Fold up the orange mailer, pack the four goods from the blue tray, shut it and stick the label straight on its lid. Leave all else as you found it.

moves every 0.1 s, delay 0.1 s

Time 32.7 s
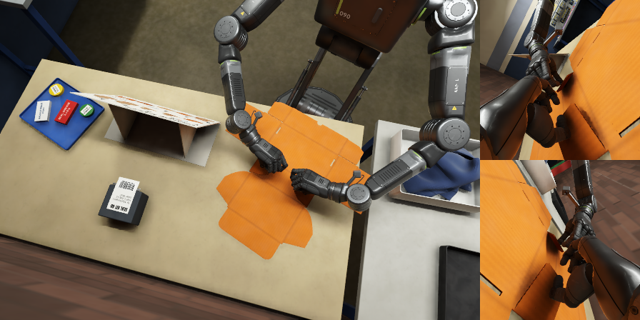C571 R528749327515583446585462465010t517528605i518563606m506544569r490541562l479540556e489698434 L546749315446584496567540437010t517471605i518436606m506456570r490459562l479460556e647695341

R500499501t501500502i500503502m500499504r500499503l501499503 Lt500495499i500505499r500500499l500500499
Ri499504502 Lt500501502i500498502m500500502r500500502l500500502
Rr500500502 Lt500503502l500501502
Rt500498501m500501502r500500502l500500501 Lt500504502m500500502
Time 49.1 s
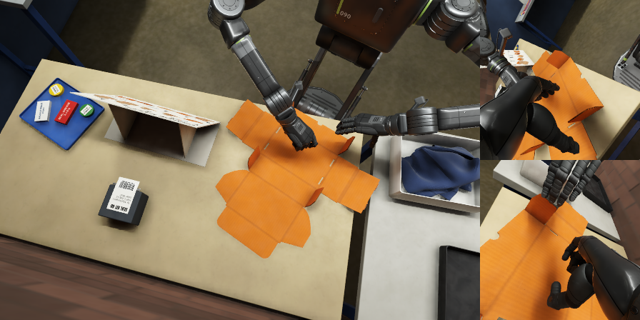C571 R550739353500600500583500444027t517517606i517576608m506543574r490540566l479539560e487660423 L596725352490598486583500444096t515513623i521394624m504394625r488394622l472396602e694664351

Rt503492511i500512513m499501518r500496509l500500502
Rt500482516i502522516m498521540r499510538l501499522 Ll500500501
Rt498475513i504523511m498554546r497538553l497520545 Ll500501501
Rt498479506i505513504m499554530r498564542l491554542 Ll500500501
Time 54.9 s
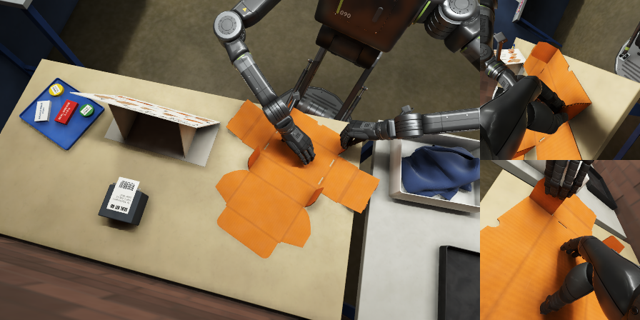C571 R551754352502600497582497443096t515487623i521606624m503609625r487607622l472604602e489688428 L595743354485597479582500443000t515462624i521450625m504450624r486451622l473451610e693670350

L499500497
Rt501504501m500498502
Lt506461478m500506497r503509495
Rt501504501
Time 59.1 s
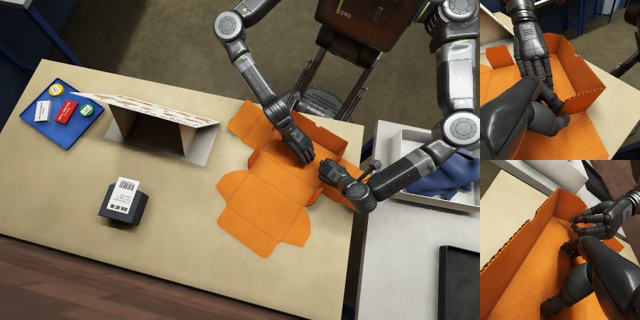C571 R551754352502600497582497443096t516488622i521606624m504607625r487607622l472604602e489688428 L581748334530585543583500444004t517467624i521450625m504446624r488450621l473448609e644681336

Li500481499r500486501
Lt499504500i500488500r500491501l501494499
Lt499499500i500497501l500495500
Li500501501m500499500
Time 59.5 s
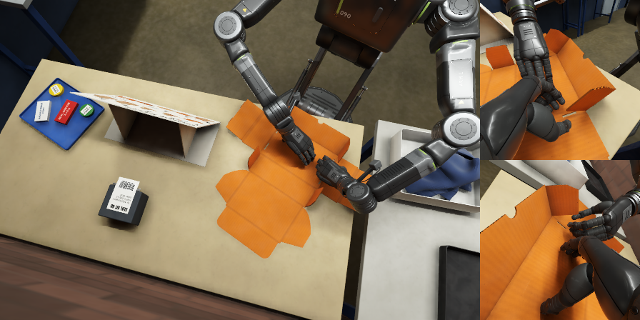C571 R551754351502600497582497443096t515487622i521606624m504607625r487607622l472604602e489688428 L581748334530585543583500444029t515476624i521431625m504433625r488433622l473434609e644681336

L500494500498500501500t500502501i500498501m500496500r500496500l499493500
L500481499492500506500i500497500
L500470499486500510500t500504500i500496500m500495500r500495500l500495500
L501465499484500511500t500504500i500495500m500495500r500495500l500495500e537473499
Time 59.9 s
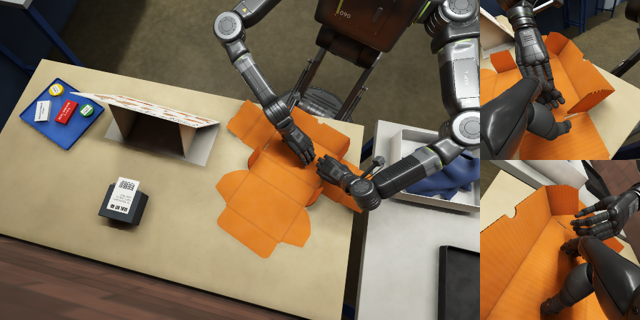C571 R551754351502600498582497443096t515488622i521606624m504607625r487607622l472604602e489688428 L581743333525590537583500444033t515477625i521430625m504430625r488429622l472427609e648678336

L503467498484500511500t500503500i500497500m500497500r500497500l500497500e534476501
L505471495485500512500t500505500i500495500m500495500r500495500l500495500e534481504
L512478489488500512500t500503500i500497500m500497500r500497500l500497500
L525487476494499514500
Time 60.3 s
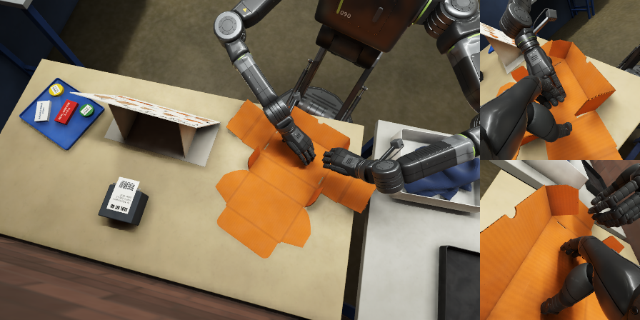C571 R551754351502600497582497443096t515488622i521606624m504606625r487607622l472604602e489688428 L582731331509599514582501443043t515482625i521424625m504424625r488424622l472421610e663669336

L535496466499499515500i500501500m500501500l500501500
L541502462501499515500i500501500m500501500r500501500
L541505461501500515500t500499500i500501500m500502500l500502500e521509510
L539509462501500515500m500501500e512509507
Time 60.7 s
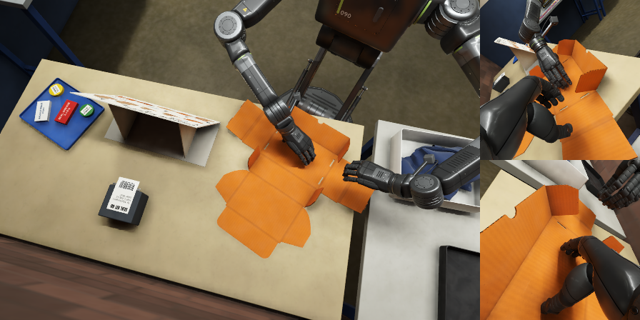C571 R551754351502600497582497443096t515488622i521606624m504606625r487607622l472604602e489688428 L597729317487598511581517444044t515483625i521424625m504424625r488423622l472421610e678671341

L532516468501500513500
L521531478502500509500
L510542487503500505500
L501543495502500502500
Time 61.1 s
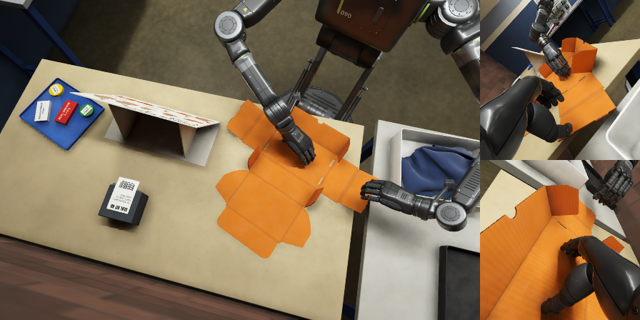C571 R551754351502600497582497443096t515488622i521606624m504606625r487607622l472604602e489688428 L609739305470594514577533445042t515482625i521424625m504425625r488424622l472423610e679676343

Rm501487503 L497534500
L498518502
L499504501
hold
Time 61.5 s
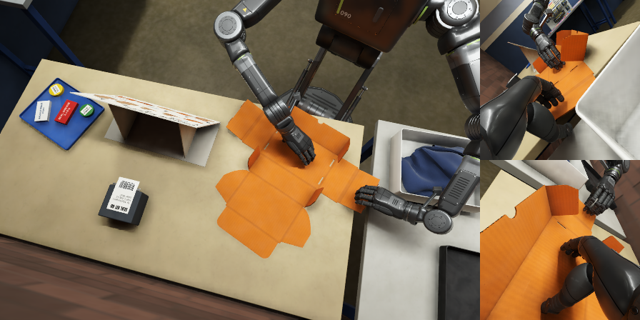C571 R551754351502600497582497443096t515488622i521606624m504606625r487607622l472604602e489688428 L609751305469594515576534446042t515482625i521424625m504425625r488424622l472423610e673685343

hold
Rt499504500
hold
Rt499504501m501487502 L499499501
Rt499505501 L499499502
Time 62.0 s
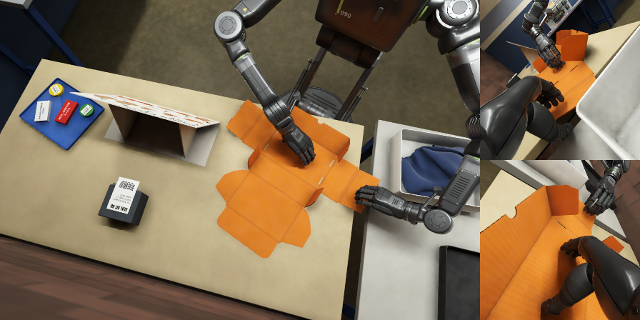C571 R551754352502600497582497443096t515488622i521606624m504607626r487607622l472604602e489688428 L609751305469594515577534446042t515482625i521424625m504425625r488424622l472423610e673684343

Rt499505502
hold
hold
Rt499504501
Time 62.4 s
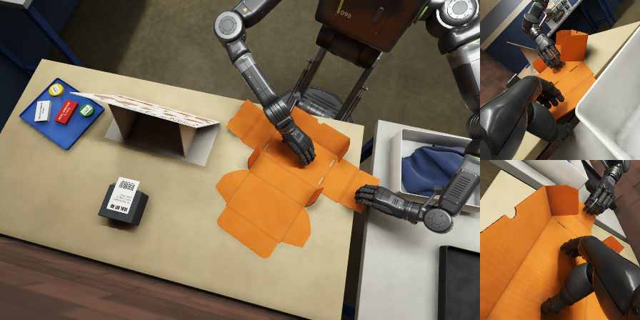C571 R552754351502600497582497443096t515488623i521606624m504606625r487607622l472604602e489688428 L609751305469594515577534446042t515482625i521424625m504425625r488424622l472423610e673684343

Rm501488502
hold
hold
Rm501489502
hold
Rt500504500
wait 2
Rt500504501
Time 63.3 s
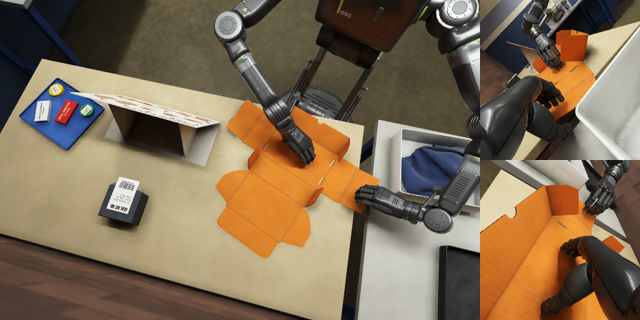C571 R551754351502600497582497443096t515489622i521606624m504607625r487607622l472604602e489688428 L609751305469594515577534446042t515482625i521424625m504425625r488424622l472423610e673684343

hold
Rm500488502
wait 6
L493499505501500501500
Rm501489503 L486497509502500502500e501507502
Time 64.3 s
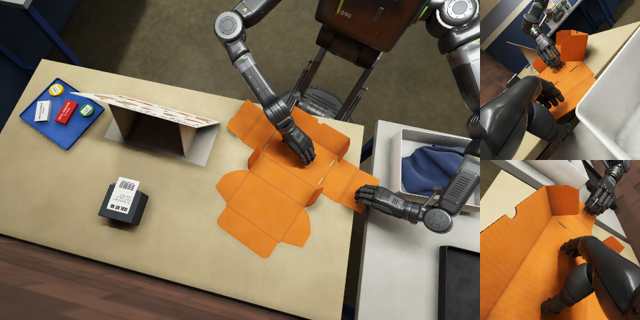C571 R551754351502600497582497443096t515488622i521606624m504606625r487607622l472604602e489688428 L608751305469594515577534446042t515482625i521424625m504425625r488424622l472423610e673684343

L486489510503501504500e503507504
L490480509503501505500
L493471508503500507500
L492467510504500508500
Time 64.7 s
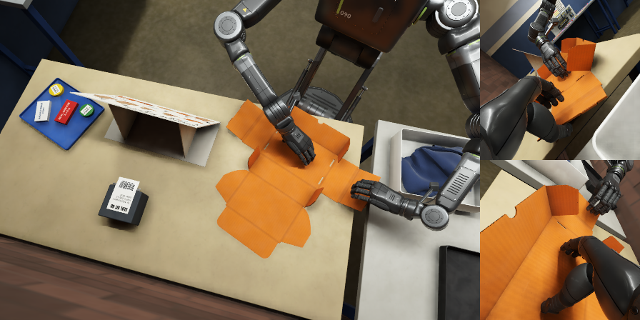C571 R551754351502600497582497443096t515489622i521606624m504606626r487607622l472604602e489688428 L603745309463591519574541446043t515482625i521424625m504425625r488424622l472423610e675686344

L489464514503501507500t501499500e514497506
L484461518501501506500
L478461522t501498500
Rm500489502 L471462525
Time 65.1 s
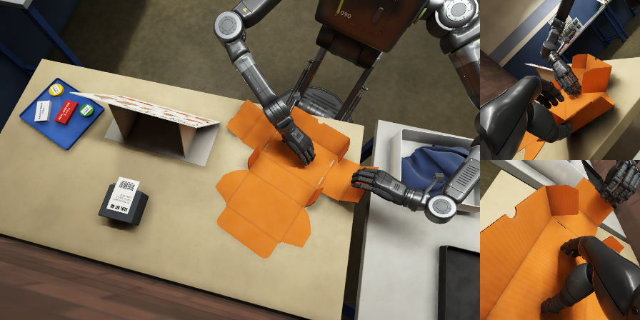C571 R551754351502600497582497443096t515489622i521606624m504606626r487607622l472604602e489688428 L597729315455587521569549447043t515483625i521424625m504425625r488424622l472423610e681684346

L464468528t501497499
L460475529e493494495
L457483530t501497499e488497493
L457491529e484501493
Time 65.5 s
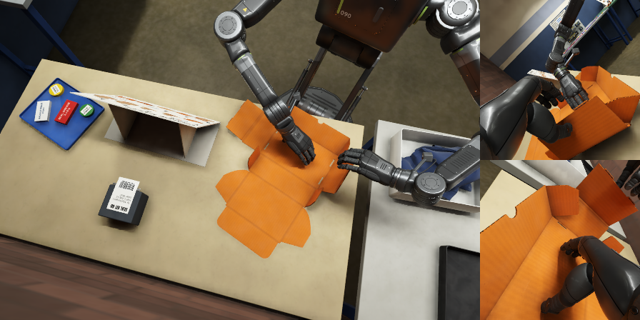C571 R551754351502600497582497443096t515489622i521606624m504606625r487607622l472604602e489688428 L582717327455587522569549447042t515482624i521424625m504425625r488424622l472423610e681680345

L459499528e481506493
L463502525t500498500e481506494
L477503516
hold
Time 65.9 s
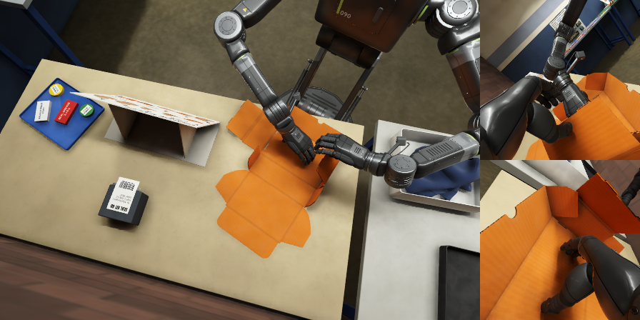C571 R551754351502600497582497443096t515489622i521606624m504606625r487607622l472604602e489688428 L566716338455587522569549447041t515481624i521424625m504425625r488424622l472423610e673682342

hold
Rm501490502 L500500500t500500501
Rt501504501
Lt500501501
hold
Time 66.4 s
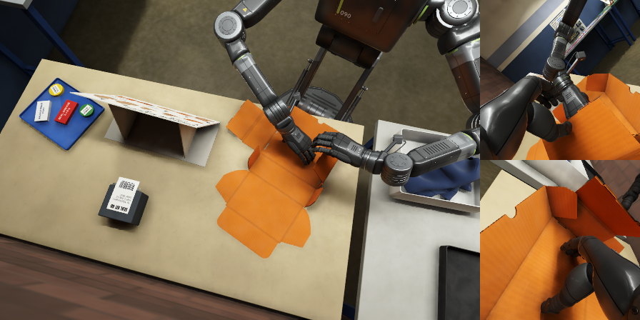C571 R551754351502600497582497443096t515489622i521606624m504606625r487607622l472604602e489688428 L565716338455586522569550447040t515480625i521424625m504425625r488424622l472423610e672682342

L499501500t500502500
hold
Rm501490501
L499500501
hold
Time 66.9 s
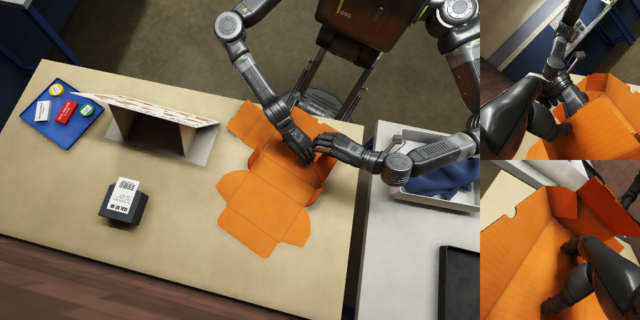C571 R551754351502600498582497443096t515489622i521606624m504606625r487607622l472604602e489688428 L565717338455586522569550447042t515481625i521424625m504425625r488424622l472423610e672682342

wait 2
Rm500490503
L505495496499500498500t500501499l500499500
L518484487496499494500
R495503506t500508503i500495502m500483502r500494500l500496502 L523477483493499490500t500506499i500496500m500495500r500496500l500495500
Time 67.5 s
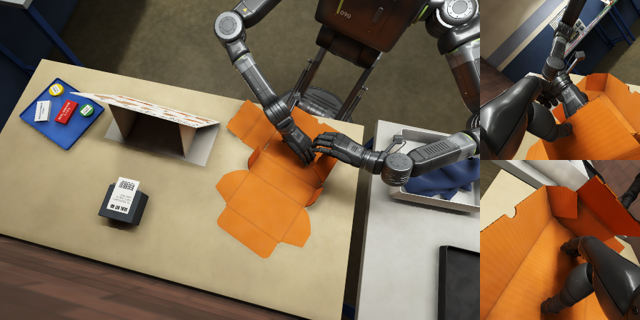C571 R551754351501600498582497443096t515489622i521606624m504606625r487607622l472604602e489688427 L566716338455587521569549447042t515482624i521424625m504425625r488424622l472422610e673682342

R491485508e492486503 L516477489491498486500
R486467509t500509502i500491501m500492500r500496500l500498501e487476506 L501487502490499484500t500505500i500495500m500495500r500495500l501496500
R483454507t500504500i500496500m500500499r500495500l500496502 L487502515491499483500t500507501i500492500m500493500r500492500l501496500
R478458507501500500500t500506499i500494499m500498499r500490500l500495503 L478517524493499482500t500503501i500496500m500496500r500496500l500496500e468486488
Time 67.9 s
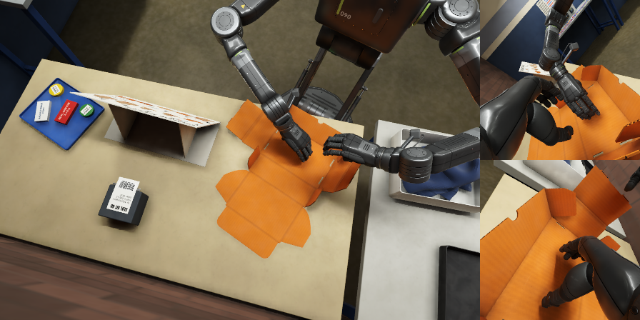C571 R548747353500600499582499443084t515497625i521600626m504592627r487601622l472601604e486683429 L573709333472596510578528444052t515487624i521421625m504420625r488420622l472417610e675672340

R469466507502500499500t500506499r500489500 L473527528494499481500t500507501i500492500m500492500r500492500l500492499
R462473505502500499500i500492500m500492500r500488500l501494503 L475534525495499485500t500502500i500497500m500497500r500497500l500496499
R459477503502500499500t500504500i500489500m500495500r500495500l501491503 L480542520497500492500t500507500i500493500m500492500r500493500l500494498
R460483496503500499500t500504500i500488500m500495500r500495500l501490502 L486549514499500497500t500504500i500496500m500496500r500496500
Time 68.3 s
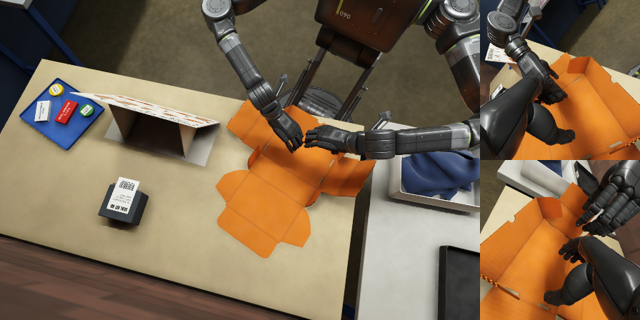C571 R536733356501600501582500443072t515504624i521593625m504589626r488589622l472595607e480676436 L564720342497600501582503443067t515494625i521412626m504412625r488412622l472410609e660669336

R462492484505500500500t500504500i500495500m500495500r500495500l500493501e505495490 L490552510t500509500i500491500m500491500r500491500l500493497e485523502
R464499474506500500500t500508500i500495500m500495500l500495500e513497476 L493543506t500512499i500491500m500488500r500489500l500491496e489519503
R466504469506500500500t500504500i500495500m500495500r500495500l500495500e521499467 L497522503t501513498i500488499m500487500r500487499l500491496e495510502
R473504474505500501500t500504500m500495500r500496500l500496500 Li500492499l500494497
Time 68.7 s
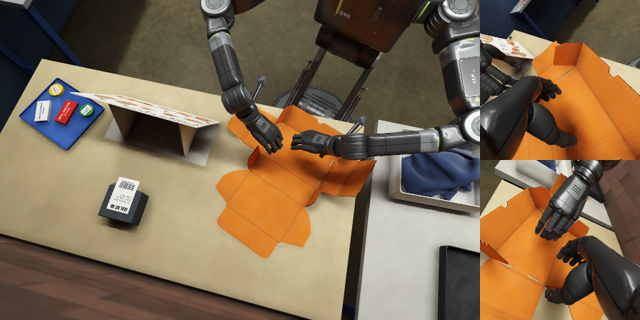C571 R519728350502600507582502443058t515509625i521582625m504583626r488583622l473584609e481674433 L559740347501600500582500443086t515504625i521403626m504403626r488402622l472402606e652677336

R486501487t500504500 Li500495499l500497498
R497499498500500501500t500502500i500499500m500499500 Lt500501500
Rt500511499i500494500m500497499
Rt500501500i500499500m500499500 L500499501
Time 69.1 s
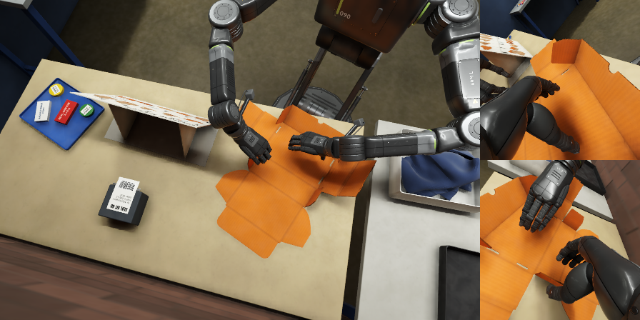C571 R512730343502599512583505444049t515514625i521578625m504578626r488579622l473580609e487674425 L559742347500600500582500443096t515512623i521395624m504394625r488394621l473398604e652678336

Ri500501500
Rm500501500
Ri500502500 L501499501
R501500501 L501498501
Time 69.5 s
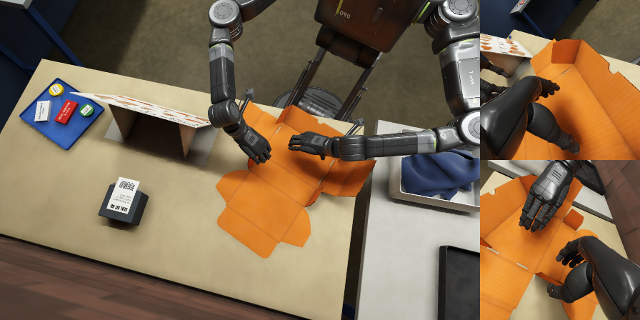C571 R512730343502599512583505444046t515516624i521577625m504577626r488579622l473580609e487674425 L559742347500600500582500443096t515512623i521394624m504394625r488394621l473399604e652678336

hold
hold
R500499501
R500500501t500501500i500499500m500499500r500498500l500499500 L500501501
R500511501t500505500i500498500 L501514501
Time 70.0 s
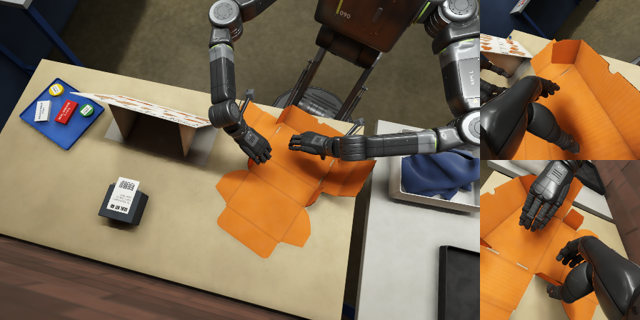C571 R512730343501599512583505444047t515516625i521578625m504578625r488579622l473580609e487674425 L559742347500600500582500443096t515512623i521394624m504394625r488394621l473399604e653678336

R500524500t500502500i500499500l500499500 L501528501
R500531500t500504499i500498500m500499500r500498500l500498500 L500530501
R500530500t499500500m500498500 L499522501
R500520501 L500516501
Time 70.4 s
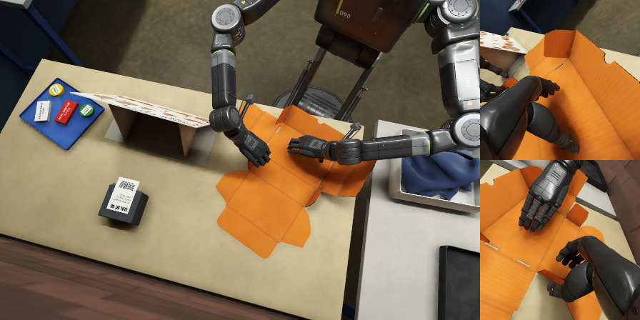C571 R512739342502599512582505444042t515519624i521576625m504577625r488577622l473579609e489679424 L559751347500600500582500443096t515512623i521394624m504394625r488394621l473399604e651683337

Rt500499500m500499500 L501514501
L502514502m499498501
Rt500502500i500498500m500498500r500498500l500498500
Rt500504500i500495500m500495500r500495500l500495500
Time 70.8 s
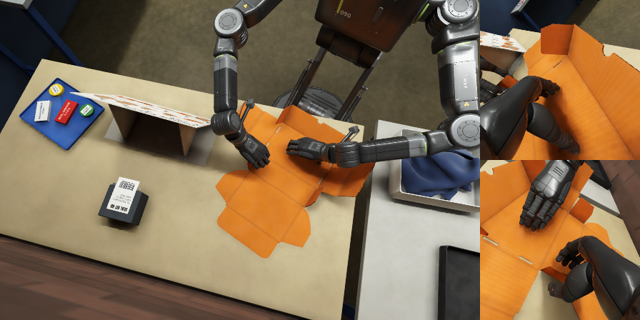C571 R512744343501599512583505444041t515519624i521575625m504575625r488576622l473578609e490681423 L558754347497600501583503444096t515513623i521394624m505395624r488394621l473399604e652686338

Rt500504500r500495500l500495500
Rt500504500i500495500m500495500r500495500l500495500 Lm499496502
Rt500504500i500495500m500495500r500495500l500495500
Rt500504500i500495500m500495500r500495500l500495500 Lm498495502
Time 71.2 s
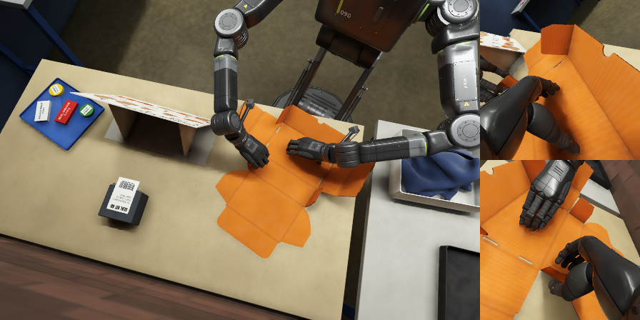C571 R512744343501599512583505444032t515523624i521570625m504570625r488570622l472573609e490682423 L558754347497600501583503444096t515513623i521394624m505396624r488394621l473399604e652686338

Rt500504500i500495500m500495500r500495500l500495500 Lt500498501
Rt500504500i500495500m500495500r500495500l500495500 Lm498494501
Rt500504500i500495500m500495500r500495500l500495500
Rt500504500i500495500m500495500r500495500l500495500
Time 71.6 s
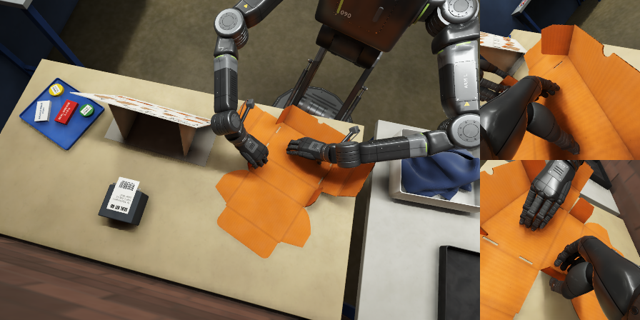C571 R512744343501599512583506444021t515527624i521563625m504563625r488564622l472566609e490682423 L558754347496600501583504444096t515513623i521394624m505396625r488394621l473399604e652686338

Rt500504500i500495500m500495500r500495500l500495500 Lt501498501m497493501
Rt500505500i500495500m500495500r500495500l500495500
Rt500505500i500495500m500495500r500495500l500495500
Rt500505500i500495500m500495500r500495500l500495500 Lm497493500
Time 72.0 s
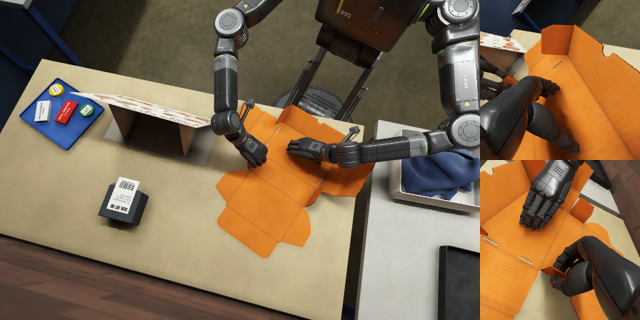C571 R512744343501599512583506444010t515532624i521557625m504557625r488558622l472560609e490681423 L558754347496600501583504444096t515512623i521394624m505395626r488394621l473399604e652686338

R499500500t500505500i500495500m500495500r500495500l501495500 Lm497492500
Rt500505500i500496500
Rt500506498i500496499m500498499r500495500l500495500
Rt502523490i499489494m500495496l500496500 Lm497492499
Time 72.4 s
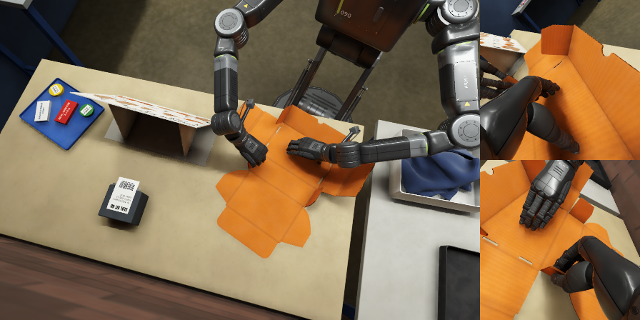C571 R512744342501599512582505444001t515536625i521552626m504552626r488552622l473554609e490681423 L559754347496600501582504443096t515512623i521394624m504395626r488394621l473399604e652686338

Rt505536480i498482490m501491494r501494497 Lm497491499
Rt506540477i498480489m501489494r501492496
R499500500500500499500i498479489l501498499
hold
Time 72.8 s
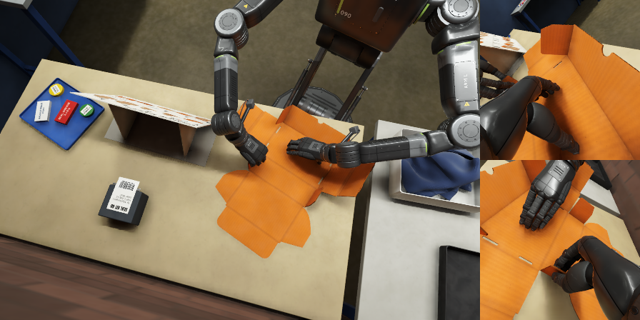C571 R512744342501599511583505444000t516539624i522551625m505552625r487551622l472550609e490682423 L558754347497600501582503444096t515513623i521394624m504391625r488394621l473399604e652686338

Rr502492496
Lm498496501
hold
Lm498497501
hold
R497500500
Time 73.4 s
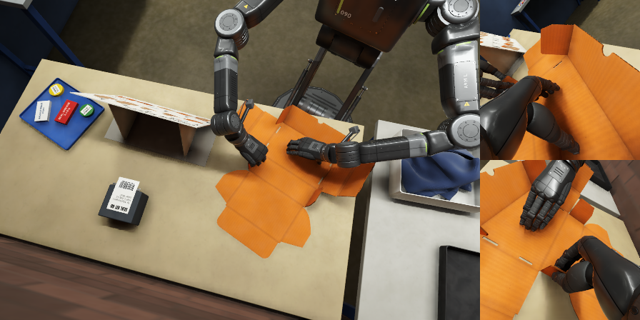C571 R512744342502599511583505445000t515539624i521551625m505551625r487551622l472550609e490682423 L558754347497600501582503444096t515513623i521394624m503391625r488394621l473399604e652686338

Lm498498501
R497500500
hold
Lm499499501
Lt501497501
R498499501497501502500 Lm499500501
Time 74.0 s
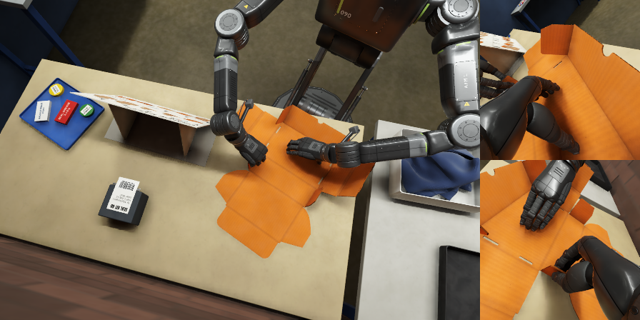C571 R512744342502599511583505445000t515539624i521551625m505551625r487551622l473549609e491682423 L558754347497600501582503444096t515513623i521394624m503392625r488394621l473399604e652686338

R501498504491501506500r502491496l499499500e482495520
R504497508485501508500e476494529 Le495500499
R506496510483501509500 Lt501497501m499501501
R507497510483500509500r503490495l501498499
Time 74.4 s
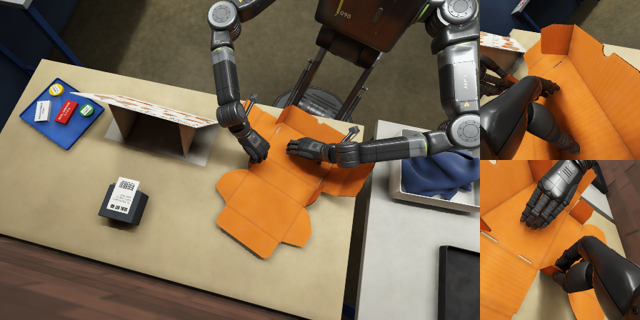C571 R513743344494600497583503444000t515539624i521551625m505552625r487551623l471549609e485681430 L558754347497600501582503444096t515513623i521394624m504392625r488394621l473398604e652685338

R507498510484500509500
R508498511485500508500 Lt501496501m499501502
R509499513487500506500
R511499515491500504500 Lm499502502
